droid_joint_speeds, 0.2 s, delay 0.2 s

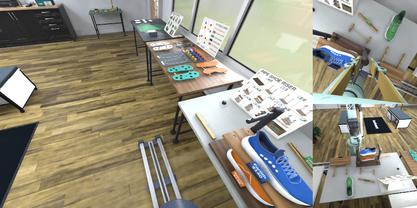R joints 30 1 128 0 51 167, 424 -231 381, 1 0 -100, -30 -95 0, 41. Torso joints 23. Base. Head 37 48. Camera 43 258 731, 53 41 -74, 61 -80 0

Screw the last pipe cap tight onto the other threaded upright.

[0.00, -0.03, -0.04, 0.00, 0.07, 0.00, 0.72, 0.000, 0.000, 0.000, 0.00, 0.00, 0.00]
